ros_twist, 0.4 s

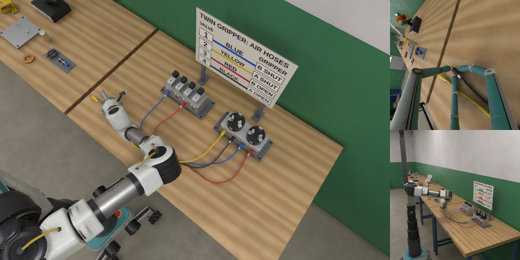R 490 278 895, 19 77 -61, -15 -60 -79, 23, tips 0 -19 199, 15 8 199, -16 8 199. Camera 319 -464 1998, 29 25 -92, 67 -74 1

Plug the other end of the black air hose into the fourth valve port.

twist: {linear: {x: -0.001, y: -0.001, z: -0.001}, angular: {x: 0.00, y: 0.00, z: 0.00}}
gripper: {position: 0.017}
thumb: {thumb_x: 0.000, thumb_y: 0.001, thumb_z: 0.003}
index: {index_x: 0.007, index_y: 0.004, index_z: 0.003}
middle: {middle_x: -0.005, middle_y: 0.006, middle_z: 0.004}
